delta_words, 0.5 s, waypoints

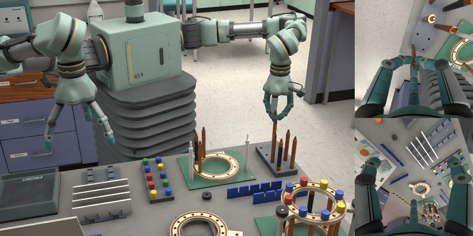R -241 458 811, 0 100 0, 85 0 53, 142, tips 0 -82 147, 71 41 147, -71 41 147. L 297 597 1124, 0 100 0, -44 0 -90, 6, tips 0 11 145, 10 -5 145, -10 -5 145. Base. Camera 730, -2 47 88, 100 3 0

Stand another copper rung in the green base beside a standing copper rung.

R left 1 L left 83 up 40 near 66 cw 1 open 5t500482489i476513483m524513483 B500500500
